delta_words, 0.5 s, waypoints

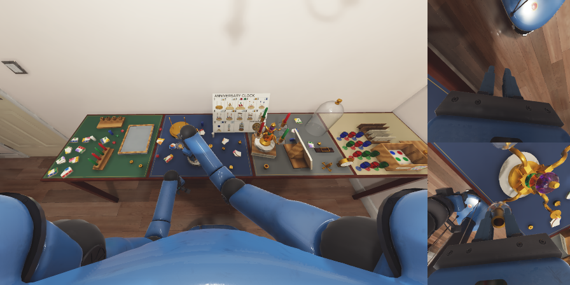R -115 724 413, 0 100 0, 51 -1 86, 27. L -219 929 283, 0 100 0, -65 0 -76, 21. Base. Head -1 54. Camera 1681, 0 81 58, 100 0 0

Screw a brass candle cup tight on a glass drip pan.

R up 1 cw 5 open 14 L right 1 B500500500 E504501
